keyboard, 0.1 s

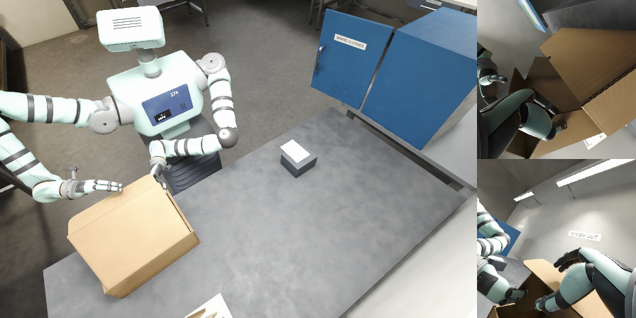R -461 659 404, 73 66 20, 69 -67 -28, 60, tips 13 3 105, 18 76 106, 3 76 105. L -338 753 429, 65 14 -74, 74 11 67, 0, tips 14 -33 103, 18 -43 105, 4 -45 104. Base. Camera 925, -6 79 61, 100 7 0

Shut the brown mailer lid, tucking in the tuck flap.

L> thumb -1 6 2 index 1 -5 3
